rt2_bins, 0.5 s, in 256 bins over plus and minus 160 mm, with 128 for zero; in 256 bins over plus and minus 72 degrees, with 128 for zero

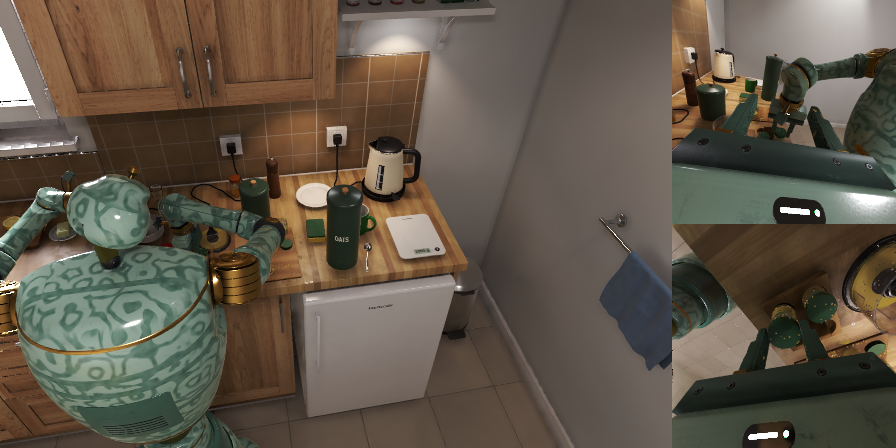R 424 -95 103, -3 -12 -99, 97 -25 1, 43. L 492 85 300, -17 -99 1, -99 17 1, 70. Base. Camera -711 -297 1215, 73 -16 -67, -20 -98 2

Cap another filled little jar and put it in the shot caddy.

0 127 124 117 125 129 128 178 128 128 128 128 128 128 92 128 128 128
